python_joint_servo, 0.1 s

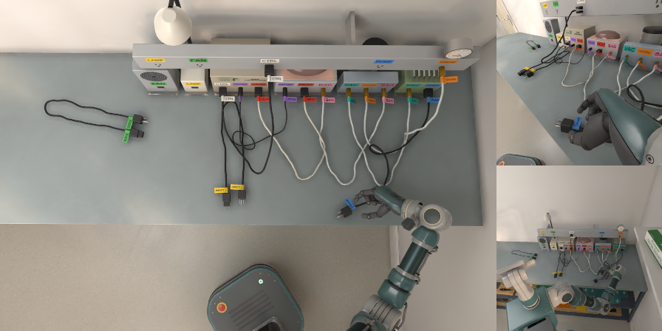R joints -19 36 66 79 82 -100 -24, 249 -543 914, 5 64 -77, 98 -17 -7, 24, tips 15 20 125, 15 74 126, 6 43 74, -10 40 66, -21 39 59. Torso joints 761. Base. Camera 420 -220 2125, 11 -8 -99, -54 -84 0
arm.servo_j([-0.331, 0.628, 1.153, 1.380, 1.432, -1.741, -0.419])
arm.gripper.move(0.024)
arm.move_thumb(0.015, 0.020, 0.125)
arm.move_index(0.015, 0.074, 0.126)
arm.move_middle(0.006, 0.043, 0.074)
arm.move_ring(-0.010, 0.040, 0.066)
arm.move_little(-0.021, 0.039, 0.059)
torso.move(0.761)
base.move(0.000, 0.000, 0.000)

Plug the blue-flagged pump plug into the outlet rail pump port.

arm.servo_j([-0.338, 0.648, 1.084, 1.389, 1.387, -1.748, -0.321])
arm.move_thumb(0.015, 0.020, 0.124)
arm.move_index(0.015, 0.074, 0.125)
arm.move_middle(0.006, 0.044, 0.074)
